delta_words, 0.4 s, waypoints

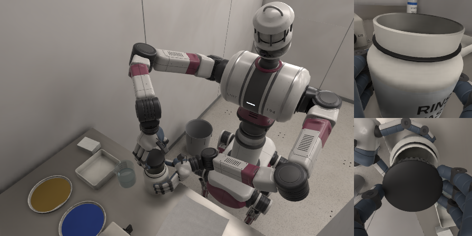R -88 724 569, 0 100 0, -75 0 -66, 77, tips 0 -48 145, 23 41 147, 0 47 147, -23 41 147. L -83 834 554, -95 14 -28, -28 0 96, 89, tips 0 55 145, 23 -51 146, 0 -52 147, -23 -52 147. Camera 896, 0 68 73, 100 0 0

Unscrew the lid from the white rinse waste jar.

R left 9 down 2 away 12 cw 48 close 15t500537493i500478497m500479498r500479497 L right 1 up 4 near 53 cw 2 close 15t500465497i500519499m500520499r500520500
